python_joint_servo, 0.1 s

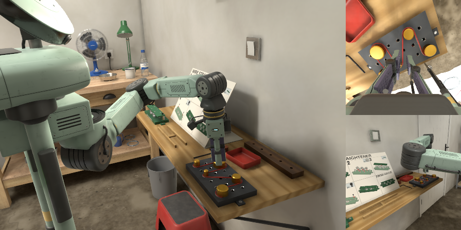R joints -38 100 70 123 74 98 137, 582 -174 95, 6 -5 -100, -71 -71 -1, 14. Torso joints 569. Base. Camera 32 -711 536, 54 76 -35, 80 -60 -6
arm.servo_j([-0.661, 1.746, 1.226, 2.143, 1.294, 1.702, 2.393])
arm.gripper.move(0.014)
torso.move(0.569)
base.move(0.000, 0.000, 0.000)

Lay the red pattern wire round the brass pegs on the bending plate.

arm.servo_j([-0.673, 1.785, 1.145, 2.155, 1.210, 1.740, 2.364])
arm.gripper.move(0.040)
